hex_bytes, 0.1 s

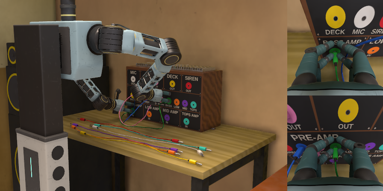R 119 353 1909, 65 24 72, 75 0 -67, 5, tips 18 -10 131, 19 11 131, -19 13 131, -19 -11 131. L -77 444 2083, 68 26 69, 71 0 -70, 5, tips 19 11 131, 19 -10 130, -19 -10 130, -19 12 130. Base. Camera 511, 0 18 98, 100 0 0

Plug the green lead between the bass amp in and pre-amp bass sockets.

800800800800800800F0B8008008008008008008007EC7FB800800800800800800800800800F0C80080080080080080080080C812800800800800800800
